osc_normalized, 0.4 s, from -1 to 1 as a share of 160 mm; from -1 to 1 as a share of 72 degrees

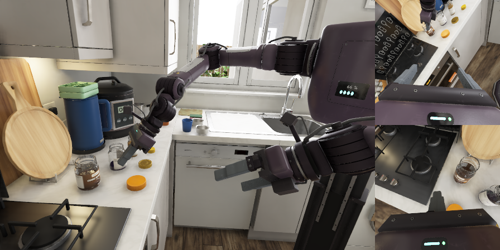R 569 -488 147, 60 -22 -77, -34 -94 0, 0. L 474 -141 224, 29 -76 -58, -82 12 -57, 104. Camera 801 42 477, -65 -68 -34, -73 68 4

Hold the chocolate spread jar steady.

[0.043, -0.130, 0.014, 0.006, 0.015, -0.038, 0.27, -0.032, -0.079, -0.143, -0.109, 0.053, 0.051, -0.89]
